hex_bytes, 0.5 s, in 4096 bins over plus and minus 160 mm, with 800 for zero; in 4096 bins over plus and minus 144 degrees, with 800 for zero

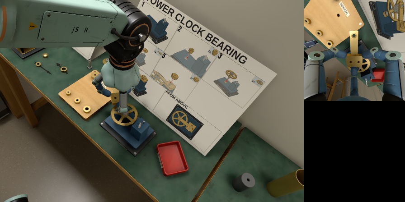R 4 529 364, 0 100 -1, 97 0 -26, 39, tips 0 -28 133, 24 13 132, -23 13 131. Base. Camera 612, 16 81 56, 98 -19 0

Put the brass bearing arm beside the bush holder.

9A2554A8E7FE7FF93DD488008008008008008008027FF7F0800800800
